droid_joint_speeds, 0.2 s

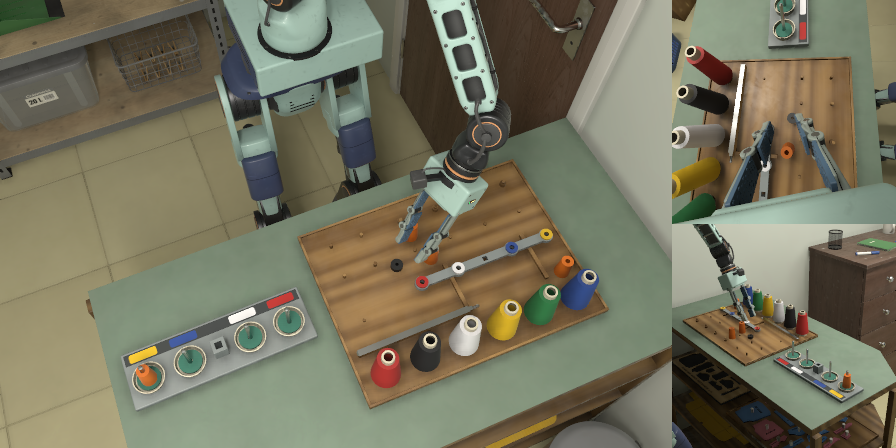R joints -26 38 -6 108 -36 43 -57, 506 50 108, 13 -43 -89, -96 -28 0, 40. Torso joints 407. Base. Camera 993 -283 1221, -45 17 -87, 38 93 -2

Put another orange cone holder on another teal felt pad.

[-0.23, 0.18, 0.14, -0.25, 0.06, 0.23, 0.26, 0.71, 0.000, 0.000, 0.000, 0.00]
